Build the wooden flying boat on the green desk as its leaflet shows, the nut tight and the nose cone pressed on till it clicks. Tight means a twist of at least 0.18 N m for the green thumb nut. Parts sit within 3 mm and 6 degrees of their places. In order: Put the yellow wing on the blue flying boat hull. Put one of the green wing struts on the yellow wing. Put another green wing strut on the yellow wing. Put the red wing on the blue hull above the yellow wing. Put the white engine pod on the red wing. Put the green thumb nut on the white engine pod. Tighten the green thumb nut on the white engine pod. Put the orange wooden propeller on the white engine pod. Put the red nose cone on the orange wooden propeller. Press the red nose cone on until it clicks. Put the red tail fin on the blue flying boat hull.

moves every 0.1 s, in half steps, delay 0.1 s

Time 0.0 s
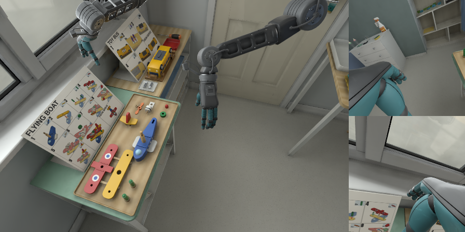C553 R403633433500599486428510569096t515488623i521606624m504606625r487607622e470584500 L523654367488599497484501599096t515512623i521394624m504394625r487393622e609583419

hold
L502500499
L508498491500502500500
L519496476500504500500
L531490460500506497500
L542484445500510497500e539482466
L554476432500514497500e553474457
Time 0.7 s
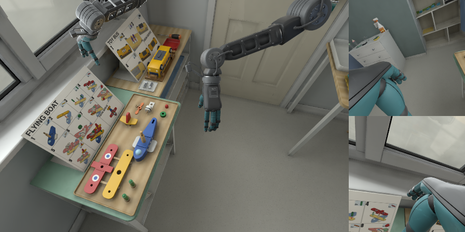C553 R403633433500599486428510569096t515488623i521606624m504606625r487607622e470584500 L526653363489599497486501599096t515512623i521394624m504394625r487393622e612582417

L568466417497516497500e564466452
L577454409497516497500e570460452
L582440402496518498500e577450452
L587424398495520497500e583442452
L591408397492522497500e585432455
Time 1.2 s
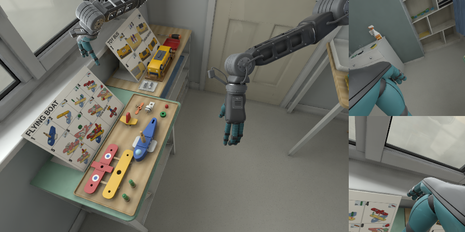C553 R403633433500599486428510569096t515488623i521606624m504606625r487607622e470584500 L543644342491600496500503600096t515512623i521394624m504394625r487393622e628573406

L592394402490524498500e586424462
L590382409489524499500e586416471
L587374417486522499500e582414479
L583368428483522499500e579412487
L576368442483520499500e574412497
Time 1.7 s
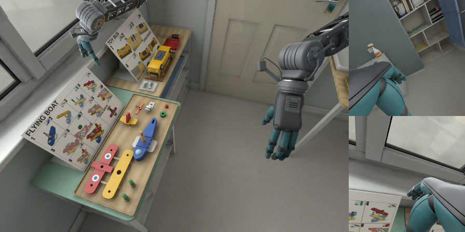C553 R403633433500599486428510569096t515488623i521606624m504606625r487607622e470584500 L565617318491599489519513597096t515512623i521394624m504394625r487393622e649554397

L568370454483520499500
L559378464483518499500
L553388475483516499500
L544402483486512499500
L535420488487510498500
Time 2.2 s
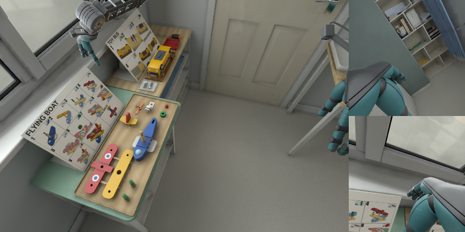C553 R403633433500599486428510569096t515488623i521606624m504606625r487607622e470584500 L582586307490596476535527590096t515512623i521394624m504394625r487393622e665534399

L526438493490508498500
L516460497494506500500
L509480498
hold
L500500500
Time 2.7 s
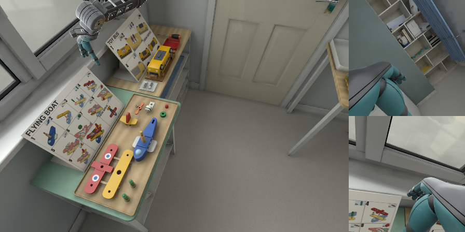C553 R403633433500599486428510569096t515488623i521606624m504606625r487607622e470584500 L588572304489595469541533585096t515512623i521394624m504394625r487393622e670526401

L500500500
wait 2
R500500494
R506498479497496500500
R513494454493488498500
R522488431487482498500e493502480
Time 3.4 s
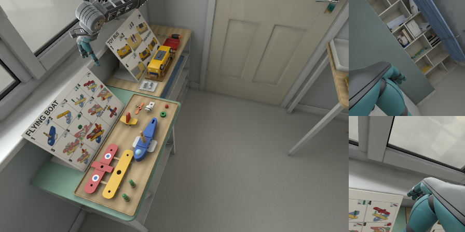C553 R404633431501599485427511568096t515488623i521606624m504606625r487607622e470584499 L588571304489595469541532585096t515512623i521394624m504394625r487393622e670526401

R529482406485476497500e488502471
R540474381480470499500e486502459
R553466359477464498500e485502449
R568454343475458498500e484498442
R581440331472452501500e483496435
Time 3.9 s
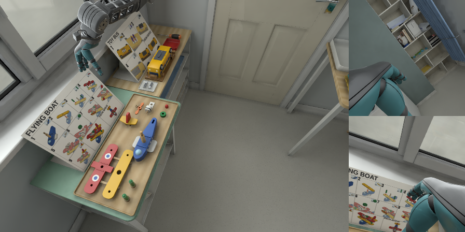C553 R414627402508595471413521545096t515488623i521606624m504606625r487607622e467585490 L588572304489595469541532585096t515512623i521394624m504394625r487393622e670526401

R598426323469448501500e481492429
R616412320467442502500e478488423
R632398322464438505500e477482419
R648386332464434507500e476476417
R664380347464432510500e473468414
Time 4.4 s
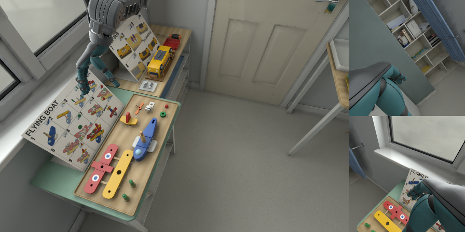C553 R442606358524586454403524494096t515488623i521606624m504606625r487607622e462582472 L588571304489595469541532585096t515512623i521394624m504394625r487393622e670526401

R677376365465430515500e473462414
R685376387466430516500e475456413
R691382411468430518500e475448416
R690392435469430519500e475442419
R687408459471430522500e474436424
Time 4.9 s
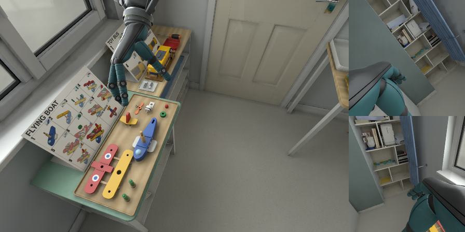C553 R487576328542577451423501436096t515488623i521606624m504606625r487607622e456572450 L588571304489595469541532585096t515512623i521394624m504394625r487393622e670526401

R677424481474432525500e474432427
R662444497477436528500e474426433
R642464511480440528500e476424439
R623482520484444530500e477422446
R603496527487448530500e479420452
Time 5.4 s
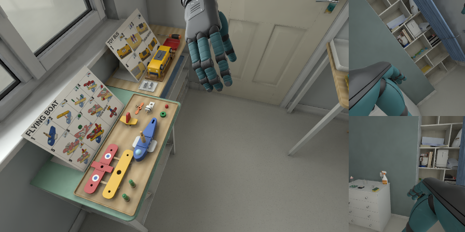C553 R528561326548579461470473408096t515488623i521606624m504606625r487607622e451555432 L588571304489595469541532585096t515512623i521394624m504394625r487393622e670526401

R580510528489452530500e480420459
R557522530491458529500e481420466
R536530527492462528500e484424472
R520532523497468527500e485426476
R504532517498472525500e490432479
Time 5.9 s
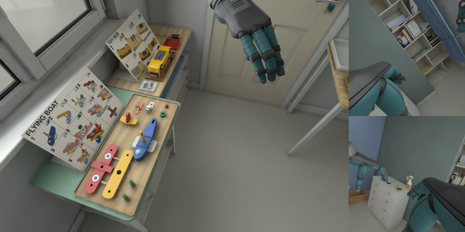C553 R544565333539587470514462408096t515488623i521606624m504606625r487607622e446536422 L588571304489595469541532585096t515512623i521394624m504394625r487393622e670526401

R493530514498478523500e491436484
R485528510499482520500e492442488
R480526507499484517500e492444491
R478522506499488517500e495456494
R479516503501490513500e495464497
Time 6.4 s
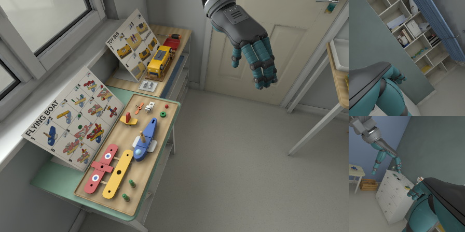C553 R541572336527593474536465413096t515488623i521606624m504606625r487607622e444521418 L588572304489595469541532585096t515512623i521394624m504394625r487393622e670526401

R483512502501494510500e497470497
R486508499501496507500
R493504501
hold
hold
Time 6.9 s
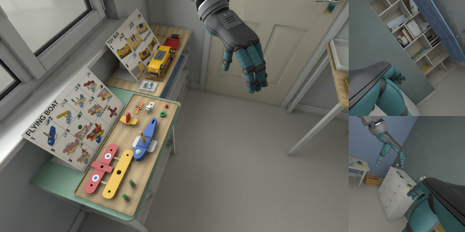C553 R537575336522594475542468415096t515488623i521606624m504606625r487607622e443514418 L588571304489595469541532585096t515512623i521394624m504394625r487393622e670526401

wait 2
R500500500 B500499494
B500498484
B500496472
B500494461
B500492450
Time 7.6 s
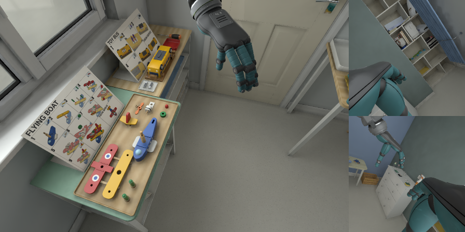C553 R531575337521594475539468413096t515488623i521606624m504606625r487607622e440514422 L581571303488595470544532584096t515512623i521394624m504394625r487393622e667526397

B501490440
B501489431
B502488424
B502488419
B503487416
